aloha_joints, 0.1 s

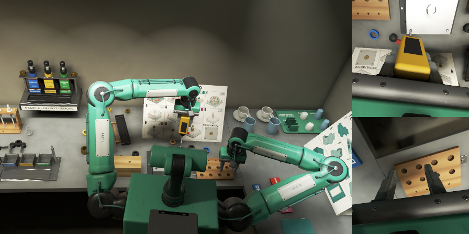R joints 137 63 -112 140 -62 88 -107, 342 -252 115, 1 0 -100, 0 100 0, 50. L joints 136 11 -108 92 135 -84 68, 490 -35 233, 0 1 -100, 4 100 1, 42. Torso joints 476. Base. Camera -611 53 1306, 73 -3 -69, 5 -99 9
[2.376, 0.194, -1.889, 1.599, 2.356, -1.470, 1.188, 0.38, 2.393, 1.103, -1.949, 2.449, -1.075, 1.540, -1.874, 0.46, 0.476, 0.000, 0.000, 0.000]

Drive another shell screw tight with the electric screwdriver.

[2.372, 0.197, -1.891, 1.606, 2.352, -1.464, 1.191, 0.29, 2.392, 1.102, -1.950, 2.449, -1.076, 1.540, -1.874, 0.46, 0.476, 0.000, 0.000, 0.000]
